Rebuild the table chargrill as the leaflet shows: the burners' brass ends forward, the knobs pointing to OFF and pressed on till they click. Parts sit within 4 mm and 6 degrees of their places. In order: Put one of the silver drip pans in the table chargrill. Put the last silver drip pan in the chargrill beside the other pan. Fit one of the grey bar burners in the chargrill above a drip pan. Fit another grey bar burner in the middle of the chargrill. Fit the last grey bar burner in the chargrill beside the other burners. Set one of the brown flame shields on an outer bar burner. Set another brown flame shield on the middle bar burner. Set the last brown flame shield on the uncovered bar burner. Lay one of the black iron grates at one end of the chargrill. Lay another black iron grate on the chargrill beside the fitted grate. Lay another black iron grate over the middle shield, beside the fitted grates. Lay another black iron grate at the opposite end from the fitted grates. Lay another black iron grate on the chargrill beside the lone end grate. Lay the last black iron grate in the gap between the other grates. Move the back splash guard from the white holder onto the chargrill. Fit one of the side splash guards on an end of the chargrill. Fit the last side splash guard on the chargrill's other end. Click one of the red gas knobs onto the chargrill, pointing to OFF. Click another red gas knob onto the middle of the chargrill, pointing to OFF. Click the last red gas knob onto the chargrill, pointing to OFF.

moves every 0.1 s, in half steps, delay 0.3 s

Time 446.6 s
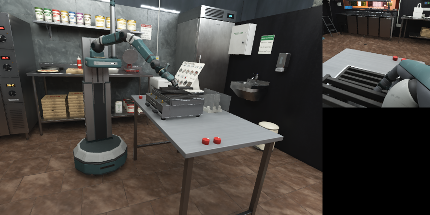C516 R532554576558578523536500407027t513518624i514575625m506545563e426464626

hold
hold
R505504511498498500500 B500500500
R510514519498496498500
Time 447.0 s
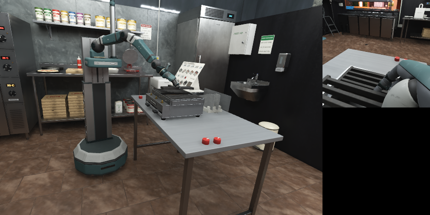C516 R533554576558578523536500407027t513518624i514575625m506545563e426464625

R508524517
R501524506
R498512500
R496500500
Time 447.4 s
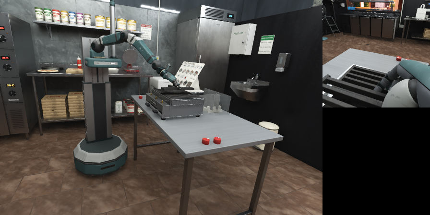C516 R534556579558578523538499407027t513518624i514575625m506545563e427466626

hold
hold
hold
hold
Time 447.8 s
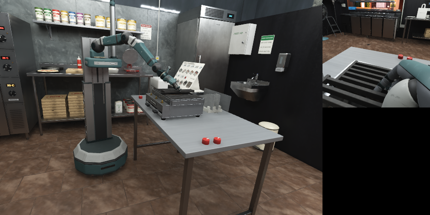C516 R535560579558578523538499408027t513518624i514575625m506545563e428469626

hold
hold
hold
R496508500
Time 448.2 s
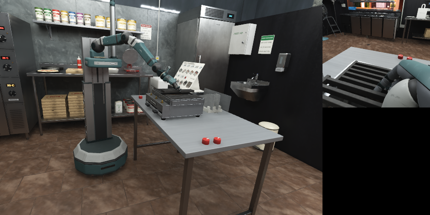C516 R535560579558578523538499408027t513518624i514575625m506545563e428469626

R496522500502502500500
R496526502
R498520502
R498508500
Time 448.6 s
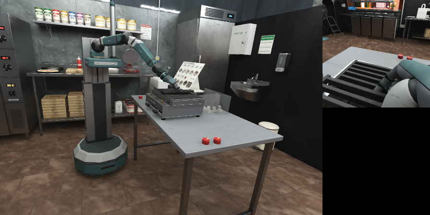C516 R535562579558578523538500408027t513518624i514575625m506545563e428469626

R498498500
hold
hold
R498498500
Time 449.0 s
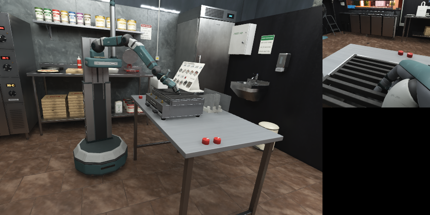C516 R535566579558578524537500407027t513518624i514575625m506545563e429473626

R498506500t504523495i504478495
Rt501508499i501492499
Rt500499500i500501500
Rt500498500i500502500
Ri500502500
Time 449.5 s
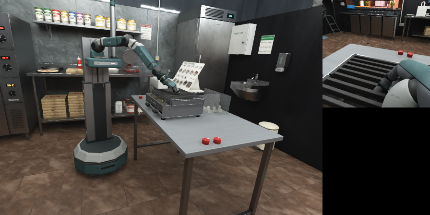C516 R535567579558578524537500407027t513518624i514575625m506545563e429474626

Rt500499500
hold
hold
hold
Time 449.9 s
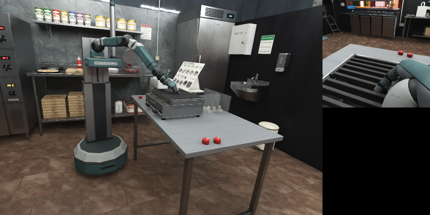C516 R535567579558578524537500407030t513516624i514577625m506545563e429474626

R500492500
R500480500
R500464500t500499500
R500458504t502504500i501496500m500499511
R502456522498494502500t502512499i502488499m500499509
R503456545493488505500t502504500i501496500m500500509
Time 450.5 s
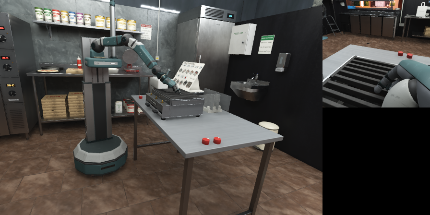C516 R535564579558578524537500407031t513515624i514578625m506545563e429473626

R507466569489480511500t502512498i502489498m500500501
R511480588487474513500t500501500i500498500m500500502
R510488594487472513500t501508499i501491499m500500499
R510488596485470512500t500500501i500500501m500500501
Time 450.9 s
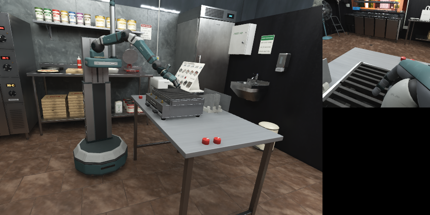C516 R535555586555580524543498410019t515523624i515571625m507543573e428464628

R511486598485470510500t501509498i501492498m500500499
R512488596487470511500t499500500i499500500m500500501
R512488594487470511500t500507499i500493499m500500499
R510488594485470510500t499498501i499503501m500500501
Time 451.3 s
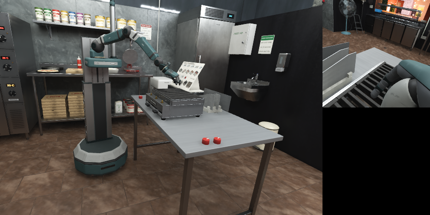C516 R536552605542587525562493422010t516528624i516564625m507543573e429456636

R510488594485470508500t501509498i501493498m500500499
R508488593487470509500t500499501i500501501m500500501
R507490585487474507500t501507498i501492498m500500499
R508490575489476505500t499498501i499503501m500500501
